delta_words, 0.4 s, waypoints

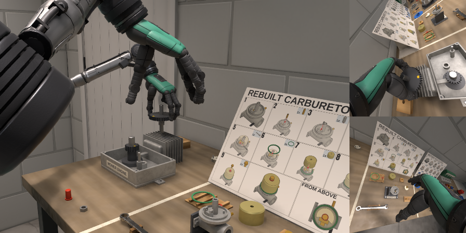R -19 111 588, 0 100 0, 97 0 24, 96, tips 15 -12 123, 21 106 124, 4 106 125, -13 107 122, -28 104 102. L -42 263 1073, 0 100 -1, -84 0 54, 76, tips 15 -1 125, 24 -92 126, 6 -92 125, -10 -42 56, -22 -42 51. Base. Camera 419, 0 24 97, 100 -1 0

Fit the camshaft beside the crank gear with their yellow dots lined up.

R near 1 tipaway 0 L left 16 up 2 near 41 cw 36 close 15t501464497i498519500m500518497r500500500l500500500 B500500500
